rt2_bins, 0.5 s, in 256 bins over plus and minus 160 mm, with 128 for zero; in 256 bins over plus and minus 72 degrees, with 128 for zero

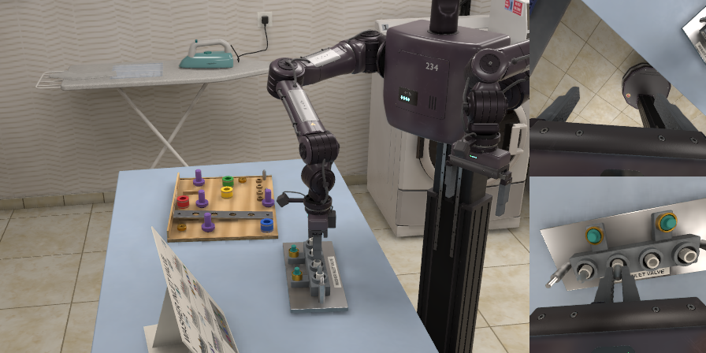R 495 -19 952, 0 0 -100, -71 -71 0, 11. L 400 346 1197, 0 0 -100, 0 -100 0, 110. Base. Camera 1603 1032 1861, -60 -68 -42, -74 67 -2

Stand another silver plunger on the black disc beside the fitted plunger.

0 128 129 121 128 128 128 237 128 128 128 128 128 128 0 128 128 128
